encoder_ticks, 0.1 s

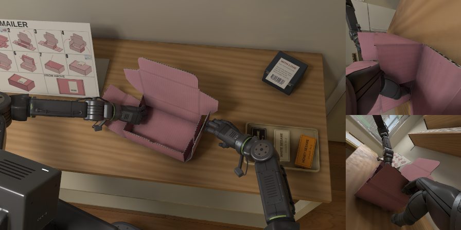R joints 53 60 -68 90 138 -44 -80, 525 -193 110, 15 45 -88, 27 84 48, 57, tips 13 6 104, 18 73 105, 4 78 104, -11 74 102, -23 74 92. L joints 65 47 -98 101 41 -18 -28, 544 102 19, 69 0 -73, 5 100 4, 0, tips 13 -32 105, 19 -44 106, 4 -43 104, -10 -42 102, -23 -42 91. Torso joints 769. Base. Camera 95 -316 1140, 39 24 -89, 42 -91 -6
2651,2734,1278,3067,3617,1544,1141,57,13,6,104,18,73,105,4,78,104,-11,74,102,-23,74,92,2787,2585,937,3197,2509,1843,1728,0,13,-32,105,19,-44,106,4,-43,104,-10,-42,102,-23,-42,91,769,0,0,2048

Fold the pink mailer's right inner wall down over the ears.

2710,2681,1245,3067,3548,1514,1210,58,13,6,104,18,74,105,4,80,104,-11,74,102,-23,75,91,2759,2586,958,3192,2472,1849,1734,0,14,-48,99,17,-35,102,3,-41,103,-10,-41,101,-23,-42,91,769,0,0,2048
